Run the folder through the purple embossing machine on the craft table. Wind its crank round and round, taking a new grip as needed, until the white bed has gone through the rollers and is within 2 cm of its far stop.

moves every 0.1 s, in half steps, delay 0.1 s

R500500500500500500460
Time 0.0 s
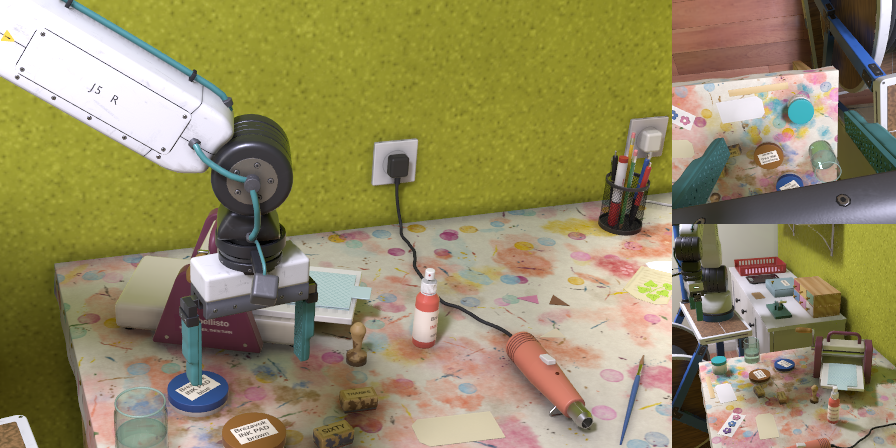C527 R487670494500600500410500456110

R497500508500502500460
R493502523502504500460
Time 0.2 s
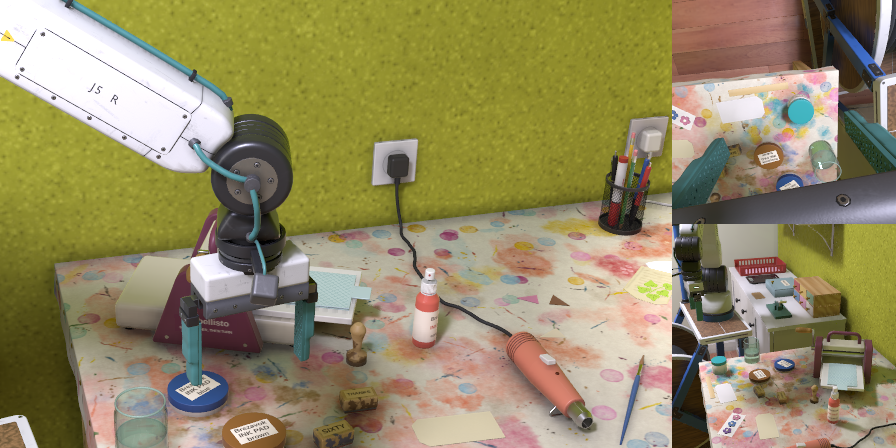C527 R487670495500600500410500456110

R489504544504508501500
R484506565504510501500
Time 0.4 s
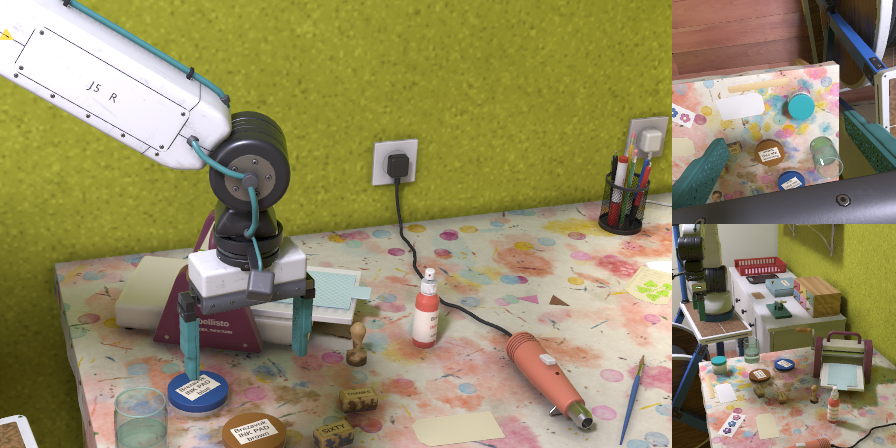C527 R486670500500600501409500459086

R478508583506514501460
R474508598508516501464
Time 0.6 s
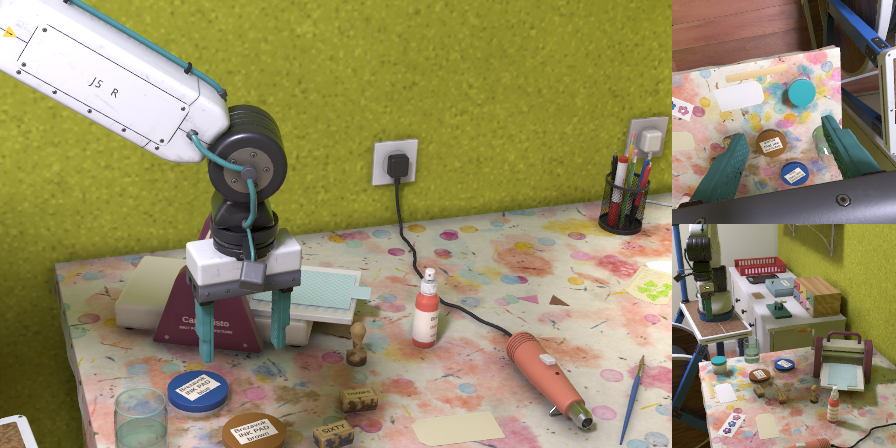C527 R484671506500600502407500462055

R473508604508518501500
R471510607508518501500
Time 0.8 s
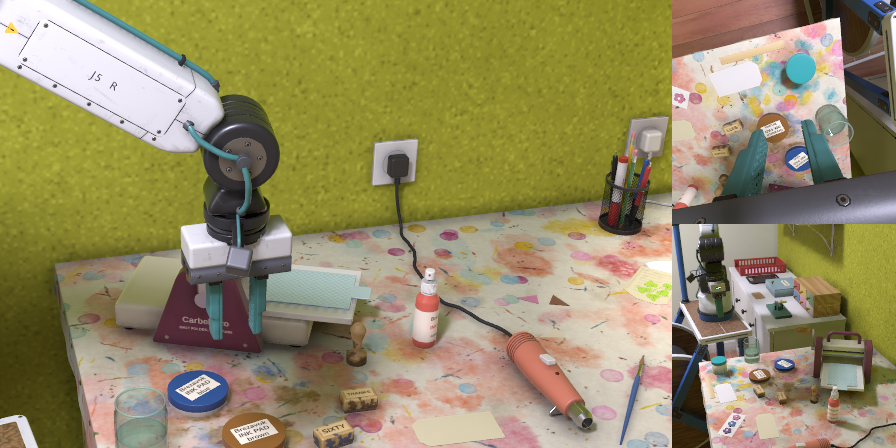C527 R482672518500600505405501468034

R472512608510518503500
R474512608510518503500
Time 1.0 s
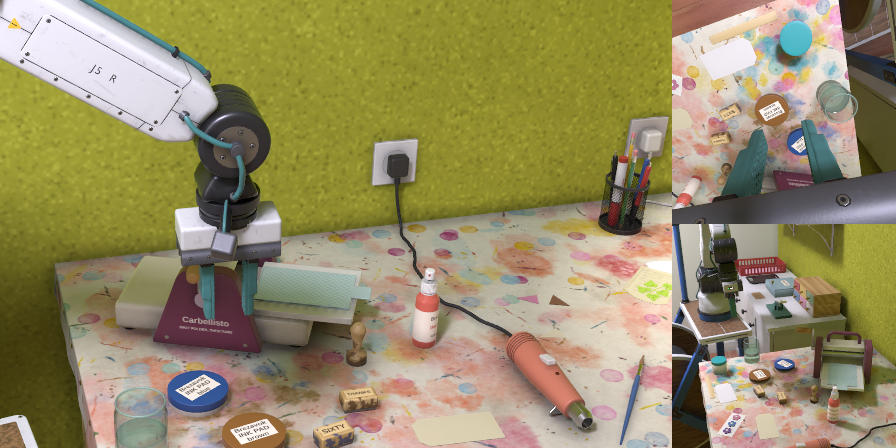C527 R478673529500600508403502475034

R474512608510518501500
R473512606510518501500
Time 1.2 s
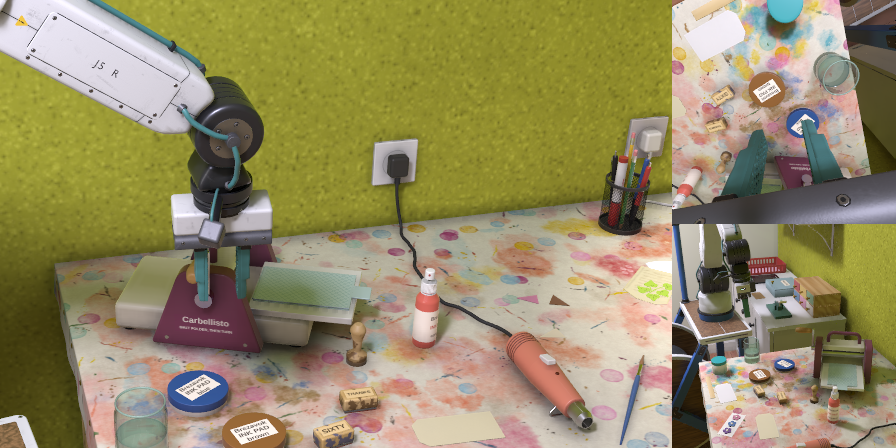C527 R476674541500599511402502482034

R473514606508520501500
R474516608508520503500
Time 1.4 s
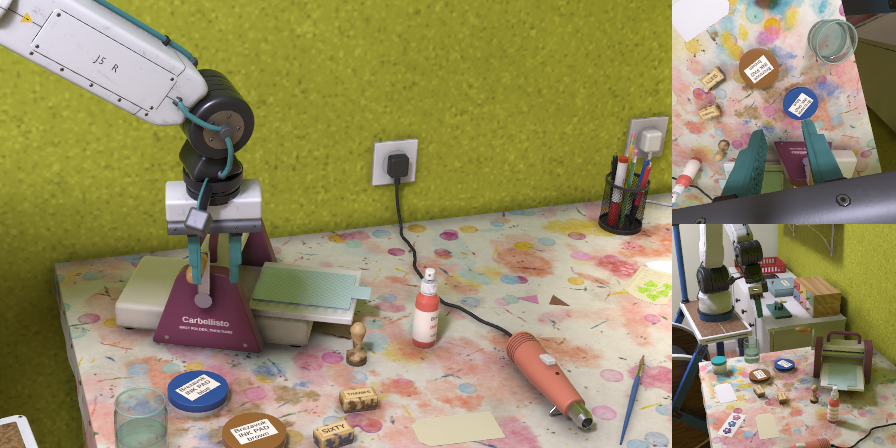C527 R472676556501599515400502491034

R475518608510518503500
R477520606510518501500
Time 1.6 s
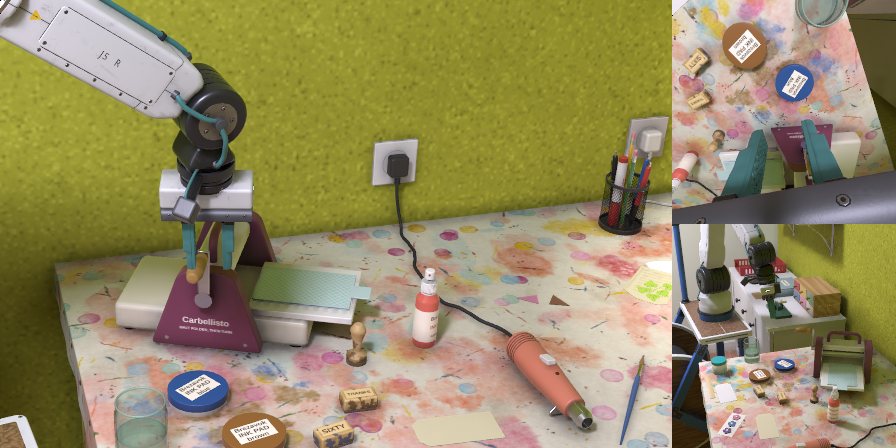C527 R470678565501599517400501497034

R478522598508516501500
R480524583508514501500
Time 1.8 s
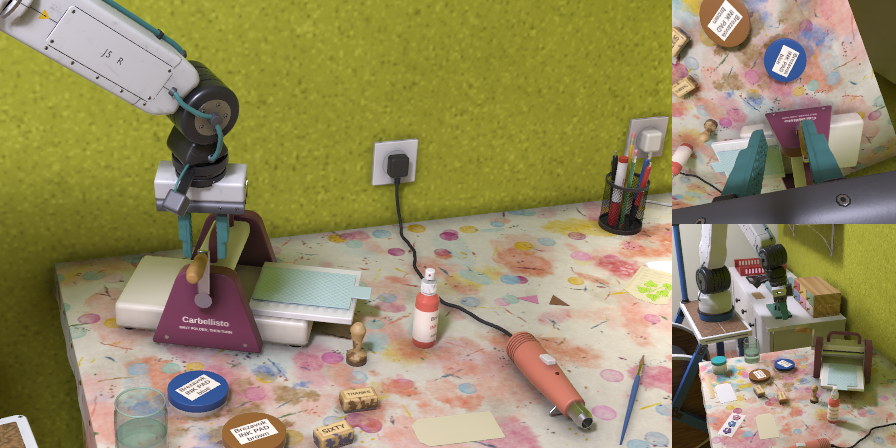C527 R467680577502598520400501504034

R486522564506512501500
R492516545506508501500
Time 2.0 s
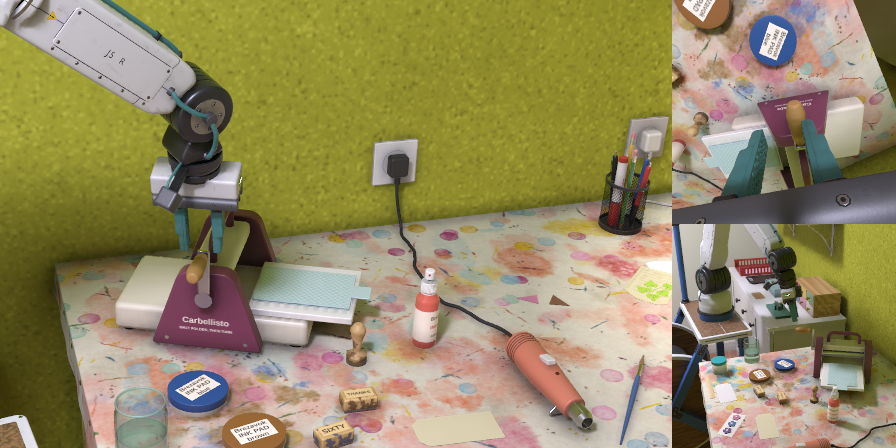C527 R465683585502597522400501509034

R497512525504504499500
hold
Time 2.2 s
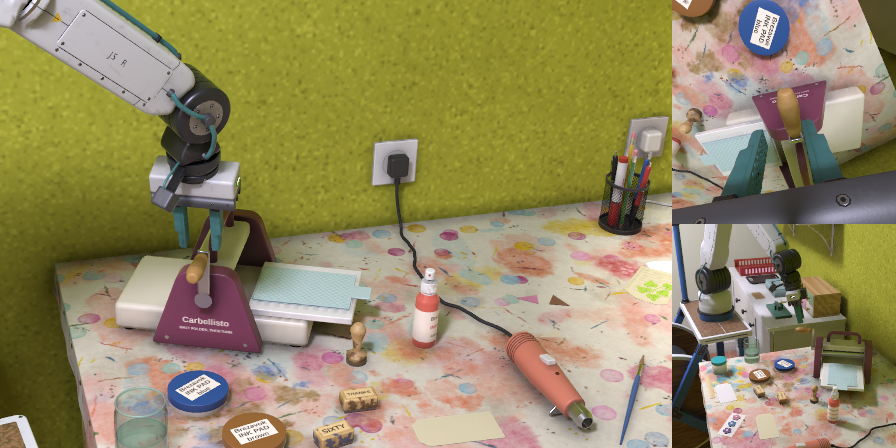C527 R464684589503597524401500511034

R500500502
hold
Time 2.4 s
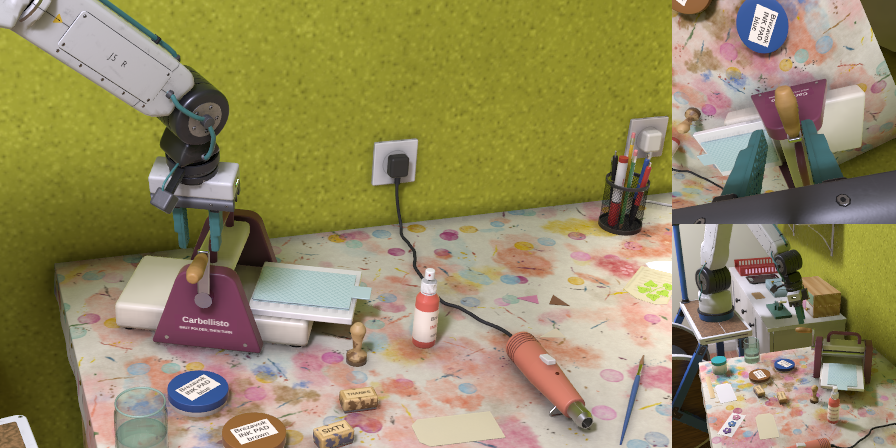C527 R464685590503597524401500512034

hold
R498510502504500499500
R495526505508502499497
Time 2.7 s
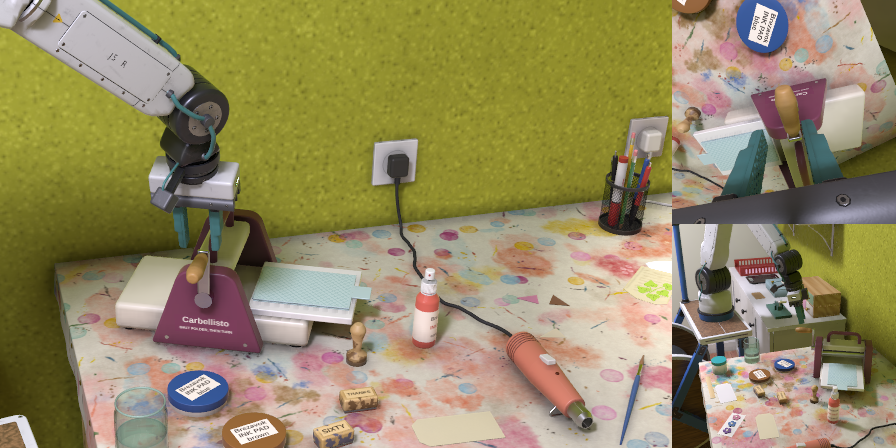C527 R464685590503597524401500512034

R495540509508502499500
R498546512506500499500
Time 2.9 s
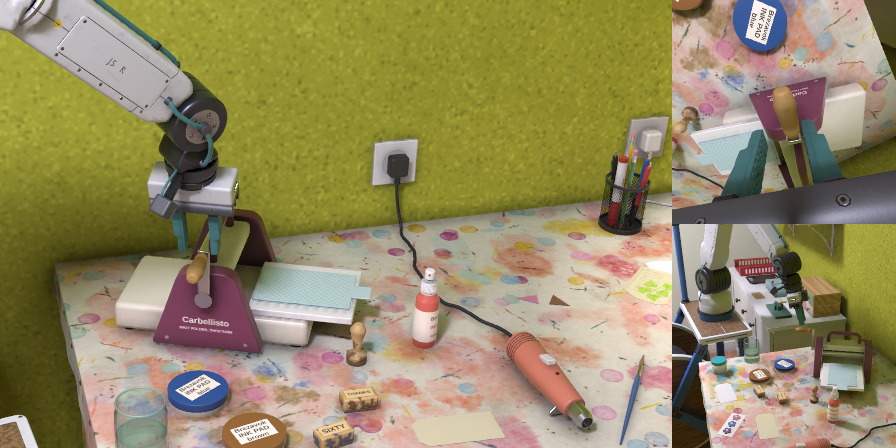C527 R464688591504596527401500512034

R500544512504500501497
R499532510502500500497
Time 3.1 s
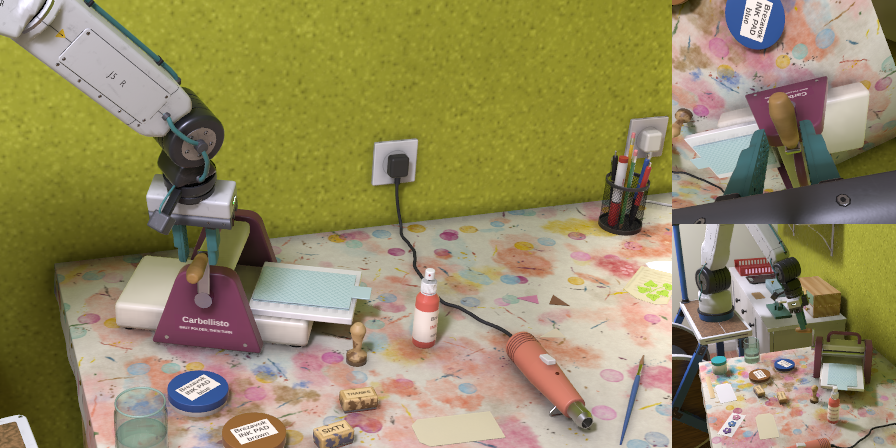C527 R463694592504596529401500512030

R501516506
R500506502500500500497
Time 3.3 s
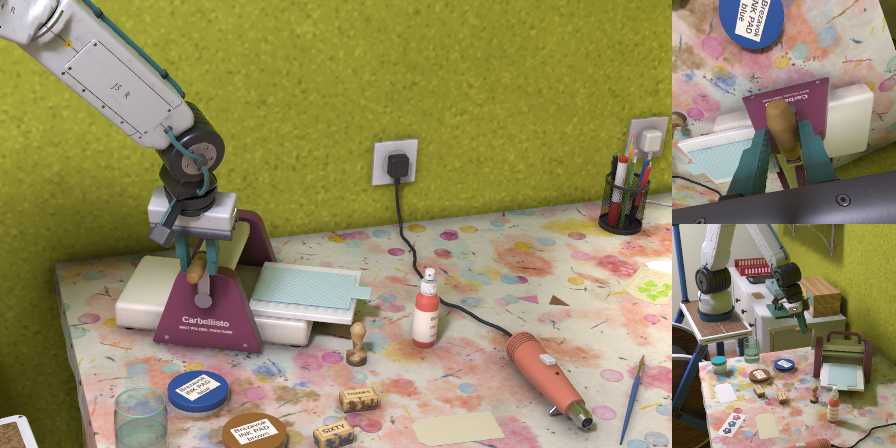C527 R463697593504595530401500512028

hold
R500500500500500500497
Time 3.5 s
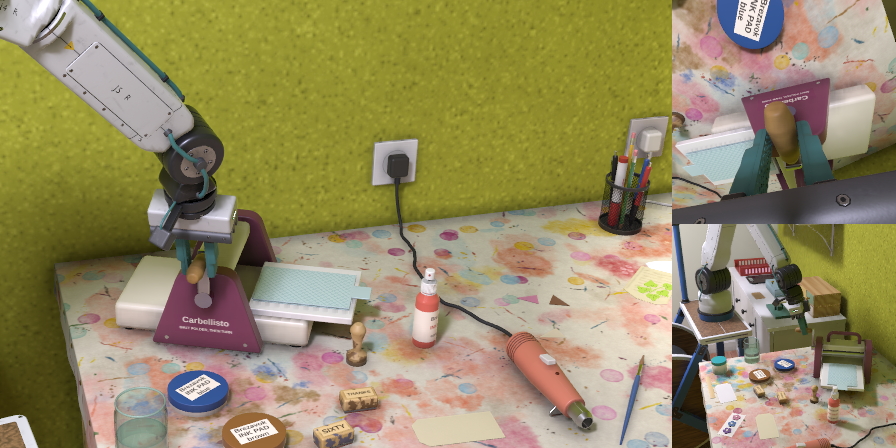C527 R463697594504595530401500512025

R512500498
R530500496500500500497
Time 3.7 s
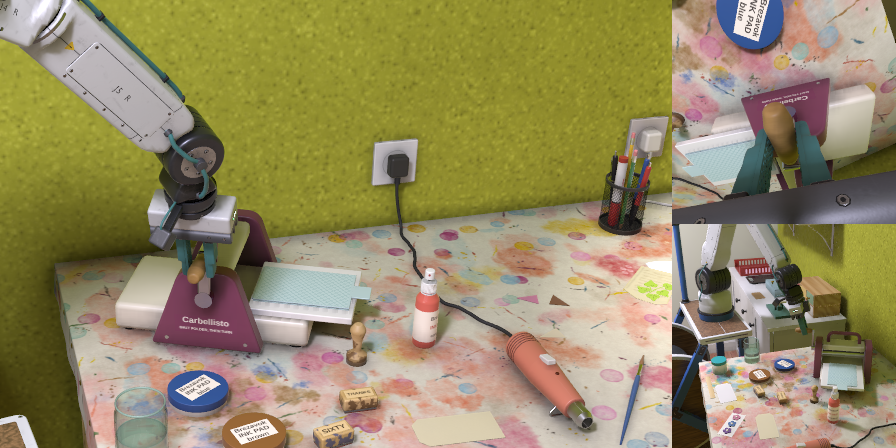C527 R463697594504595530401500512022

R546514494
R556536493
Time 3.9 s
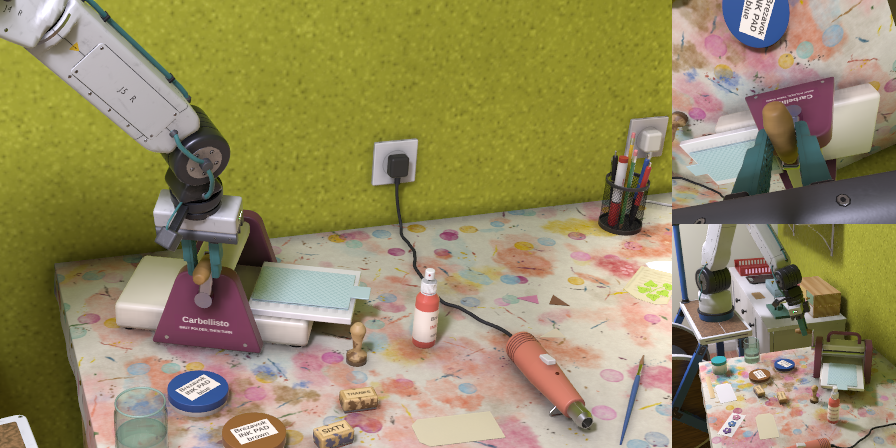C527 R468698593504595530401500512022

R556556493
R545572492
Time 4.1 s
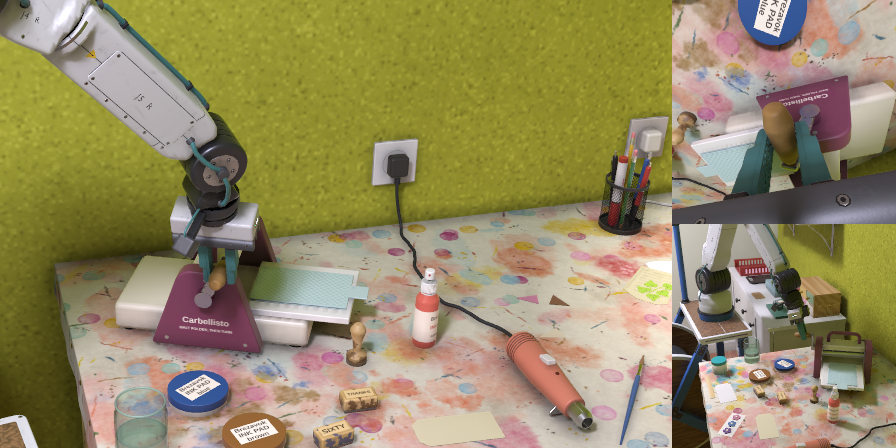C527 R473701593503595530401500512022

R531584494
R514592496
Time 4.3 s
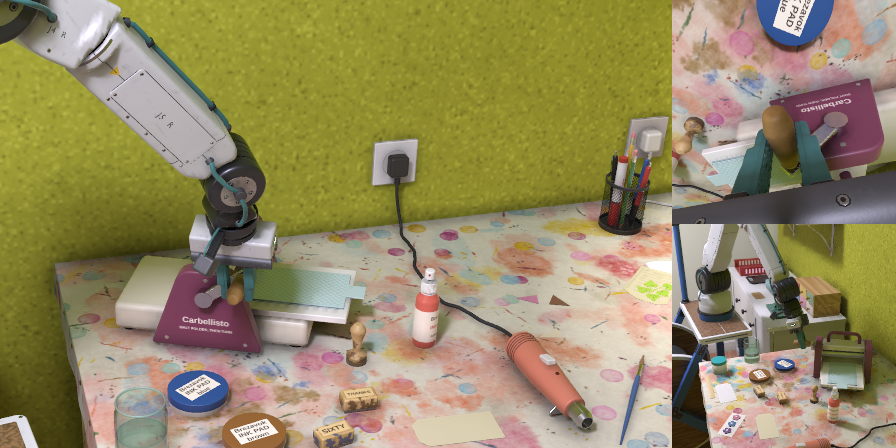C527 R478708592504595530401500512022

R496592499
R478590501500500500510
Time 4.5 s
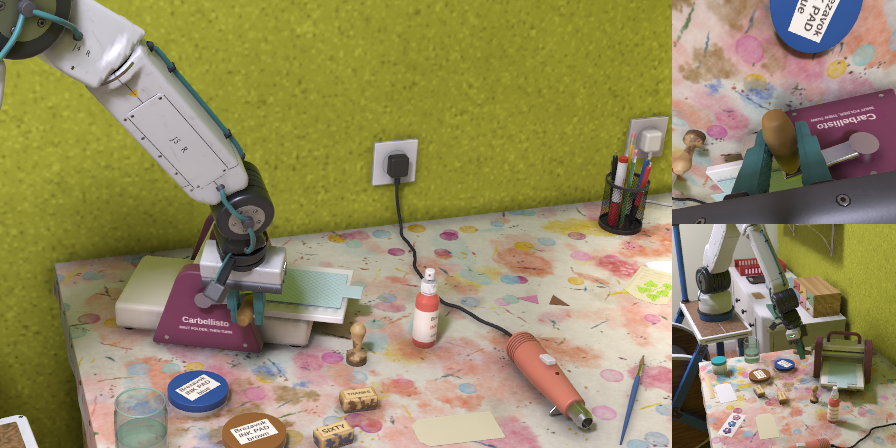C527 R481720592504595530401500512023

R472574502500500500509
R474554501
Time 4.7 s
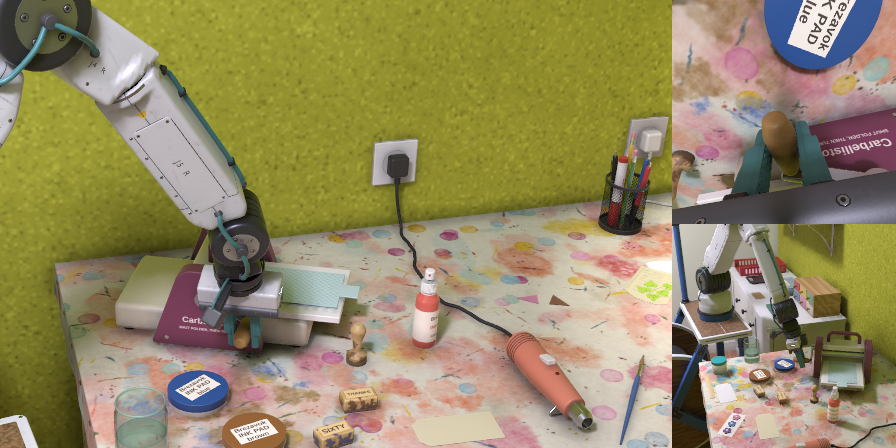C527 R479727592503595530401500512023

R484536500
R494522499
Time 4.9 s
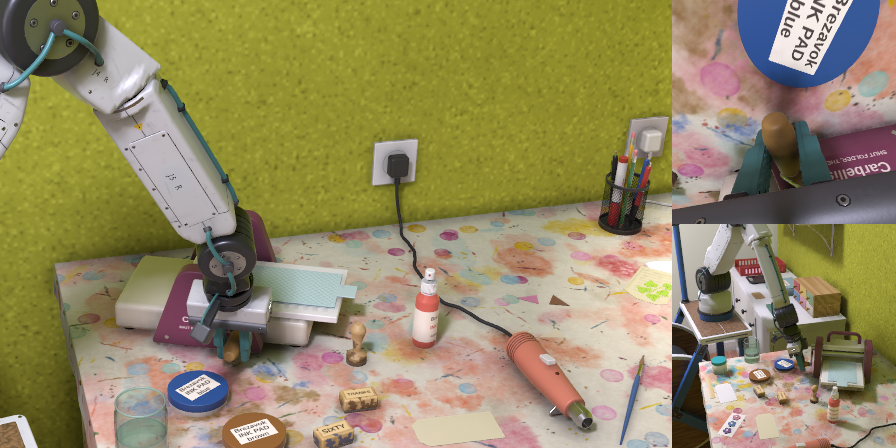C527 R475732592503595530401500512023

R502512498
R502510498
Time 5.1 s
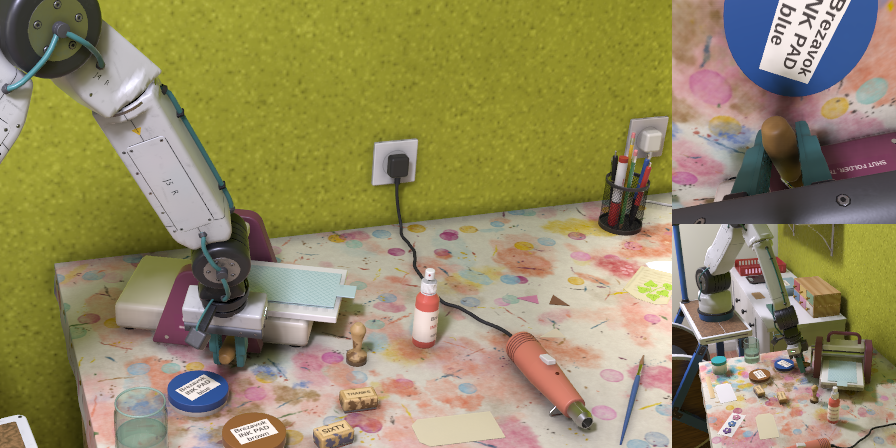C527 R474734592503595530401500512027

hold
hold
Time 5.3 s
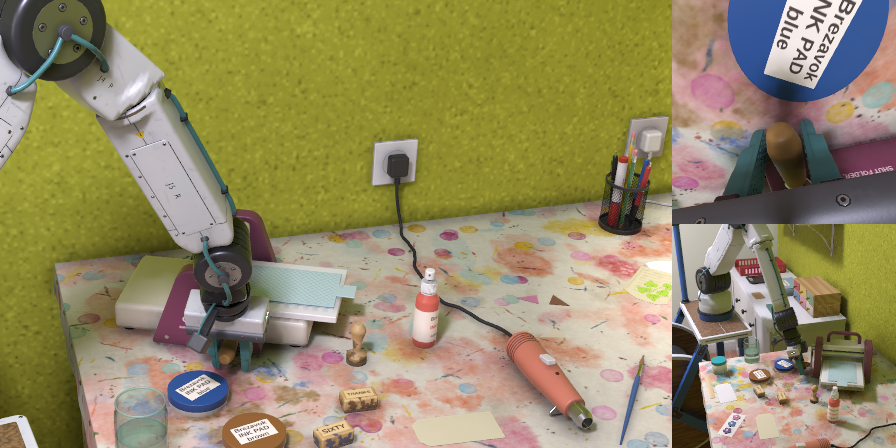C527 R475735592504595530401500512032

R498498500
hold
hold
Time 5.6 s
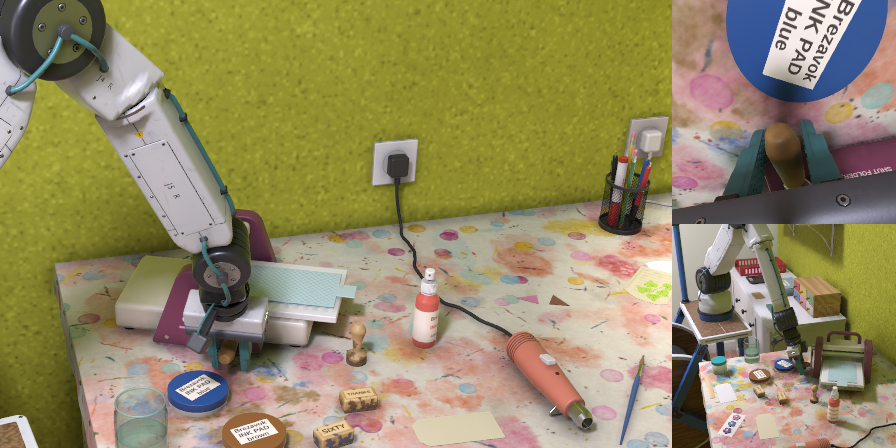C527 R475735592504595530401500512032

R498498502
hold
hold
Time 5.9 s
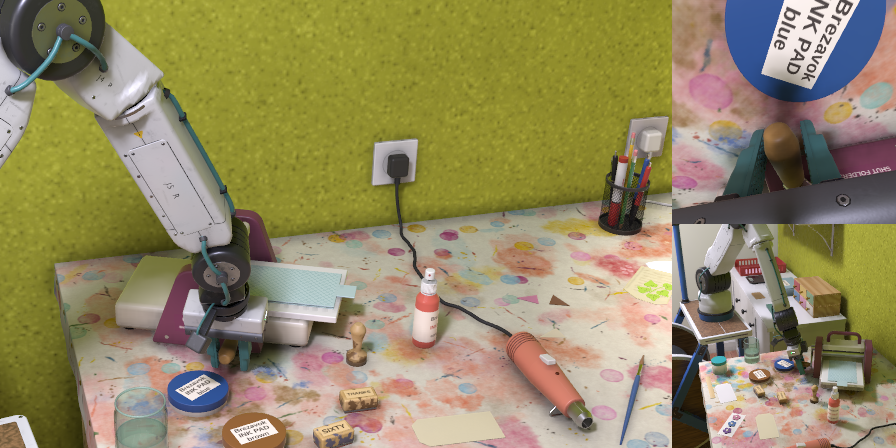C527 R474735592504595530401500512032

R500496498
R500472498
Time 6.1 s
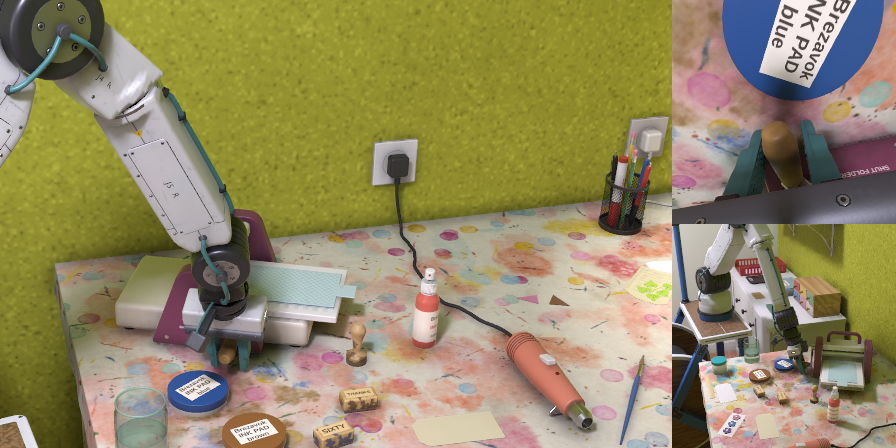C527 R474735592504595530401500512032

R496456501
R474486503
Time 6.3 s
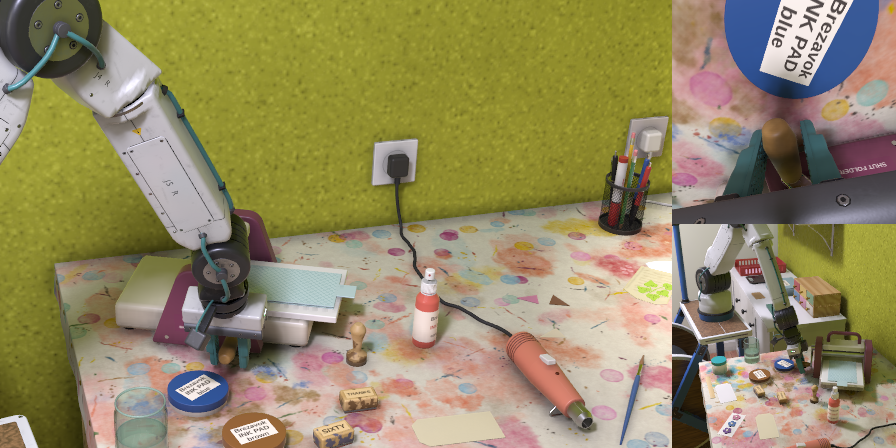C527 R474731592504595530401500512032

R450528506
R434536506
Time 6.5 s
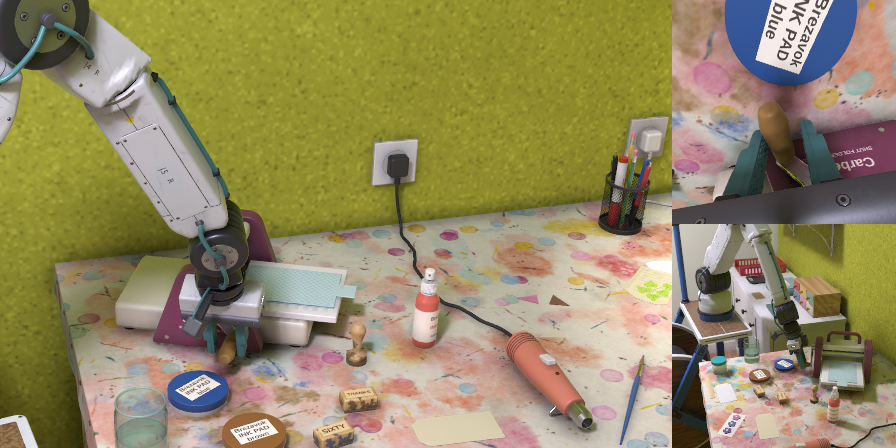C527 R472730593504595530401500512033

R428520507
R429500509
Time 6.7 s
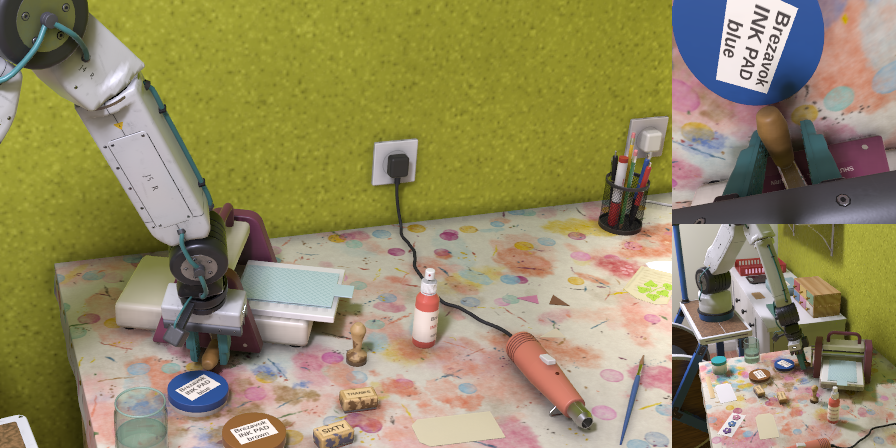C527 R465734593504595530401500512032

R435488508500500500497
R450482504
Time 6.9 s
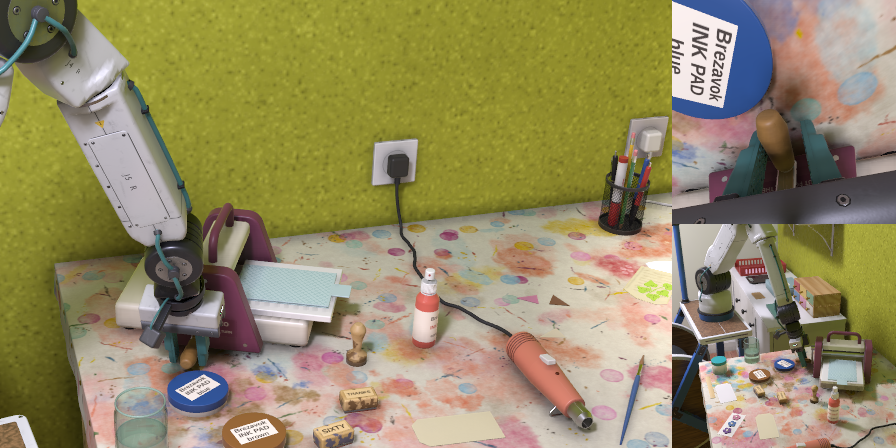C527 R455734595504595530401500512032

R468482502
R488500502
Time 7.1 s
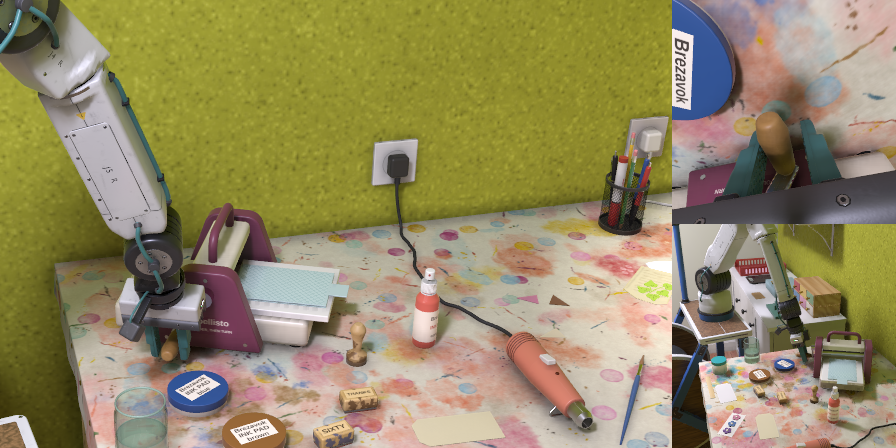C527 R451733595504595530401500512032

R502516500
R504516499500500500497
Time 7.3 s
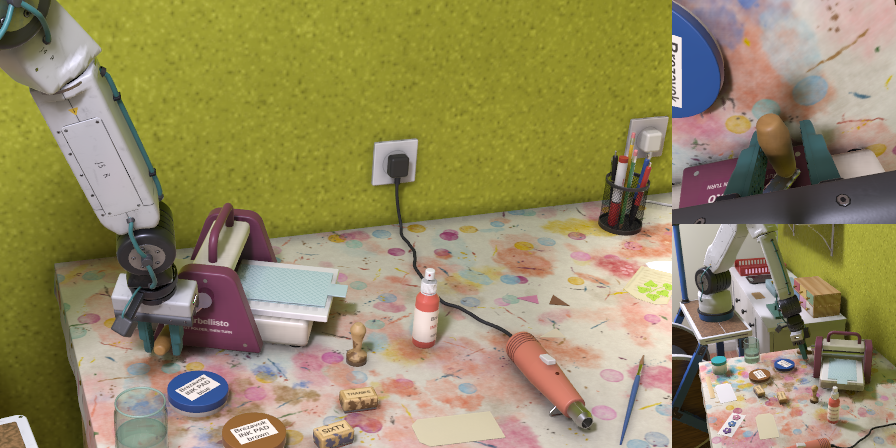C527 R450732595504595530401500512029

hold
R500500500500500500497
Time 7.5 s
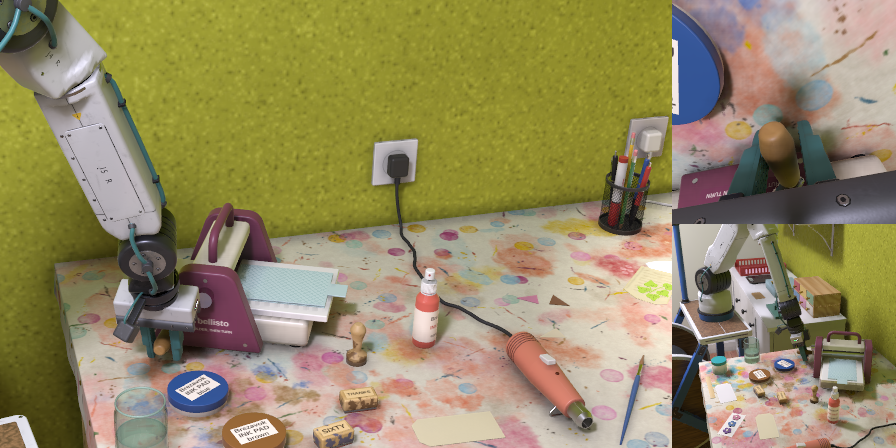C527 R450734595504595530401500512027

hold
R500500500500500500497
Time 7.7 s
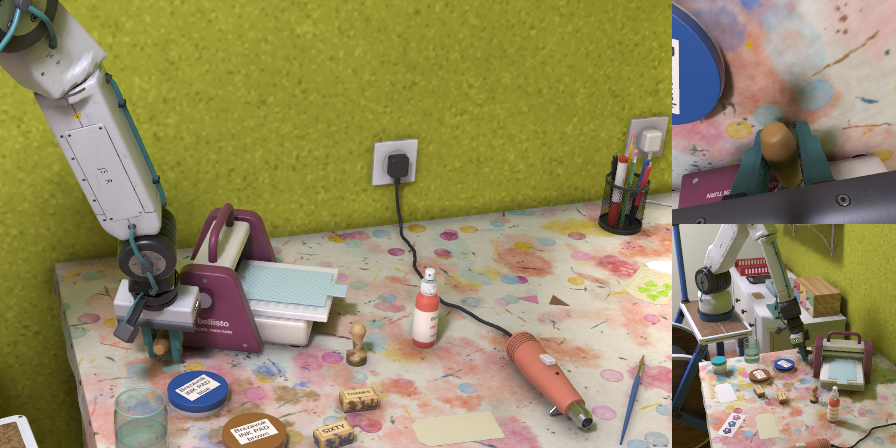C527 R450734595504595530401500512024

R498498500
R486482502500500500497
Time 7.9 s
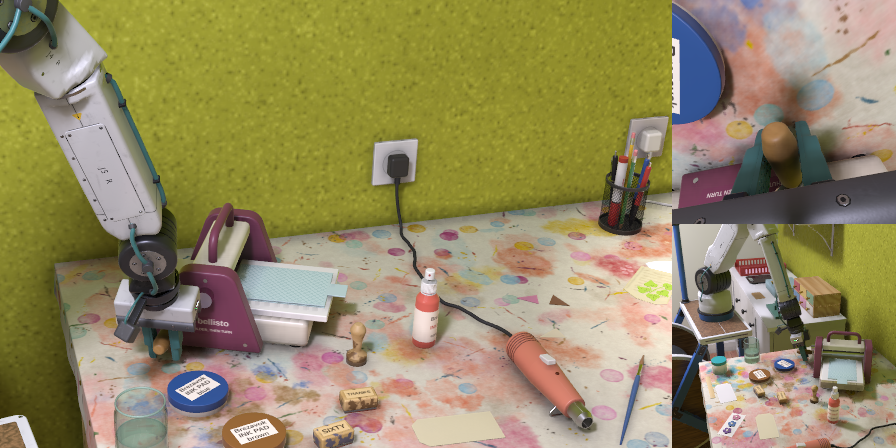C527 R450734595504595530401500512023

R474460503
R474432503
